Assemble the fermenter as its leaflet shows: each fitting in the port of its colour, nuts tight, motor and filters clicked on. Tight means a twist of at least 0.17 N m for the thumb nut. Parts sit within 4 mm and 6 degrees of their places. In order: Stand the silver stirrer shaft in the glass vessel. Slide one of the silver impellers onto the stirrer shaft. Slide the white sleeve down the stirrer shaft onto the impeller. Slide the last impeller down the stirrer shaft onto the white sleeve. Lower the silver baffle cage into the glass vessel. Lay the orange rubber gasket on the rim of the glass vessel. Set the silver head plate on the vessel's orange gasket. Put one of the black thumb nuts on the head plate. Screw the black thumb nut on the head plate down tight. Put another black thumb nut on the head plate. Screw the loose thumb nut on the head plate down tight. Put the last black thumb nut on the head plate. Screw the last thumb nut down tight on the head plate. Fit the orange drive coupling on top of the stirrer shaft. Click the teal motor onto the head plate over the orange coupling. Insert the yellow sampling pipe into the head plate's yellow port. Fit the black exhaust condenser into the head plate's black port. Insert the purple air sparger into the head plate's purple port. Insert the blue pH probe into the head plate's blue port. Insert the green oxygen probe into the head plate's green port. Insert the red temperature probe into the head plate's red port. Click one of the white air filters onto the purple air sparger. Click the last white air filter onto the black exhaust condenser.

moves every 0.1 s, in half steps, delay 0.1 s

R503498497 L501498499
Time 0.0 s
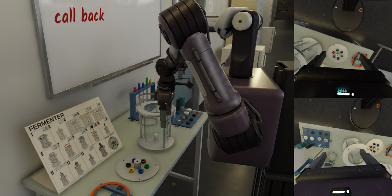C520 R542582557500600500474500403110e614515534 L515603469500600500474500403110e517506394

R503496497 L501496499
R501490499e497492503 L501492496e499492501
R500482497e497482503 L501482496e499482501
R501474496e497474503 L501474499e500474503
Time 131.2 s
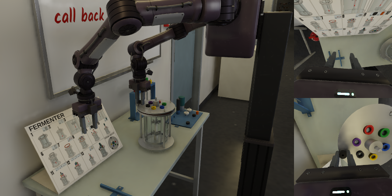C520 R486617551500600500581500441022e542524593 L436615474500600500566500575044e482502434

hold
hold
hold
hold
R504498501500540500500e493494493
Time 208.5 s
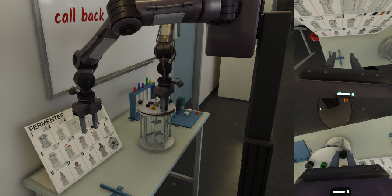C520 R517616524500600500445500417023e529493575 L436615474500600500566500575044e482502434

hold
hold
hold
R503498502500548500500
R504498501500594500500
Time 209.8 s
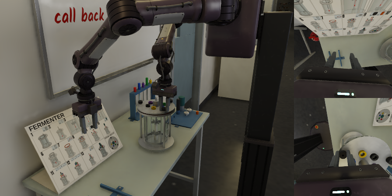C520 R517616524500600500417500556022e534510586 L436615474500600500566500575044e482502434

R506500502500608500500
R506500502500608500500
R506500502500608500500
R506500502500608500500e506516502
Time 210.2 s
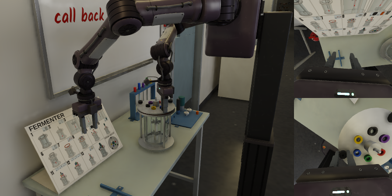C520 R517616524500600500486500599022e537518589 L436615474500600500566500575044e482502434

R506500502500608500500e500502500
R506500502500608500500e498498499
R506500502500608500500e500502500
R506500502499608502500e498496499
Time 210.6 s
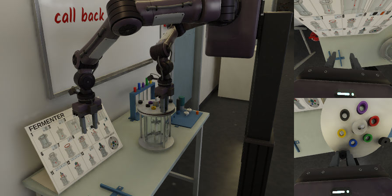C520 R517616524500600500564500577022e538520589 L436615474500600500566500575044e482502434

R506500502499606502500e502502501
R504500501500606500500e500500500
R504500501497608501500e500500500
R504500501499608502500e498498499
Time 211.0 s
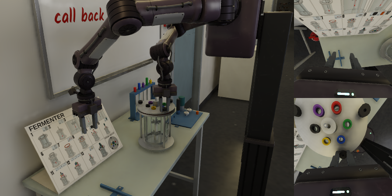C520 R517616524500600501600500505022e538520589 L436615474500600500566500575044e482502434

R504500501499608502500e500502500
R504500501499608502500e500500500
R504500501500608500500e498498499
R504500501499608502511e500500500
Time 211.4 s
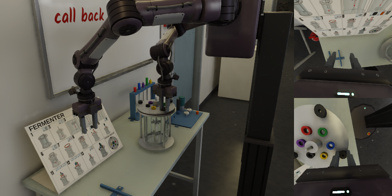C520 R517616524500600500571500429022e538520589 L436615474500600500567500575044e482502434

R504500501499610502500
R504500501500602500500
R504500501500562500500
hold
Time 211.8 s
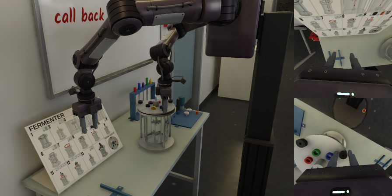C520 R517616524500600500497500400033e540524590 L436615474500600500566500575044e482502434

hold
R500498500499492502500e496490499
R502498501500454500500e489480498
R503498502500412500500
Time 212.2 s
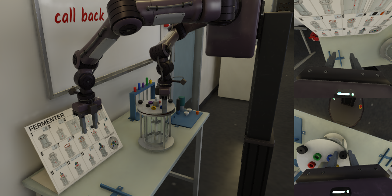C520 R517616524500600500491500400033e540524590 L436615474500600500566500575044e482502434

R503498499500394500500
R503498499500392500500e482462491
R504498501500392500500
R503498502500392500500
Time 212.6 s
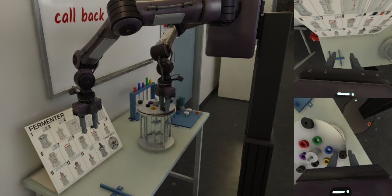C520 R517616524500600500560500420033e537517589 L436615474500600500566500575044e482502434

R502498501500392500500
R502500501500392500500e483460482
R504500501500392500500
R504498501500392500500
